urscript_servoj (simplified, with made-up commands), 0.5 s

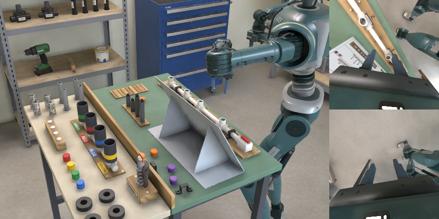R joints 91 97 -111 133 -103 76 -37, 269 -380 151, -1 0 -100, -96 27 1, 50. L joints 90 52 -104 133 80 -80 -2, 317 175 174, 0 1 -100, -99 -12 0, 46. Torso joints 489. Base. Camera -61 1668 997, 34 -78 -52, -92 -40 1
right: servoj([1.5936, 1.7001, -1.9364, 2.3180, -1.8050, 1.3333, -0.6507])
right: rq_move(139)
left: servoj([1.5671, 0.9087, -1.8147, 2.3173, 1.4016, -1.4036, -0.0281])
left: rq_move(148)
set_torso([0.489])
set_base([0.000, 0.000, 0.0000])

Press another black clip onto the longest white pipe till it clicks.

right: servoj([1.5933, 1.6975, -1.9369, 2.3141, -1.8033, 1.3332, -0.6522])
left: servoj([1.5669, 0.9067, -1.8145, 2.3152, 1.4019, -1.4036, -0.0281])
set_base([-0.019, 0.042, -0.1151])
